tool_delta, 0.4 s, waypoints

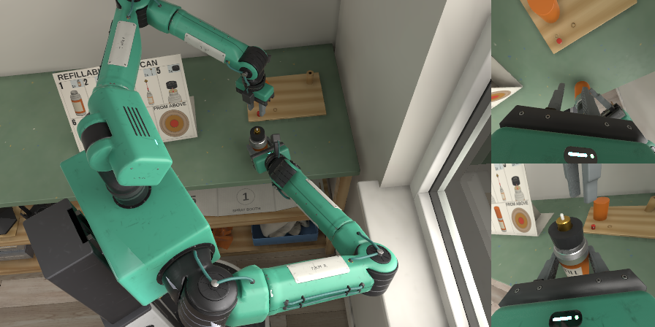R -56 1235 827, -39 43 82, 90 1 43, 57. L -57 1156 910, 0 100 0, 81 0 -59, 34. Base. Camera 1327, -7 85 52, 100 8 0

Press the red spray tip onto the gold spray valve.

R500500500500500500491 L531478527500501468500 B500500500
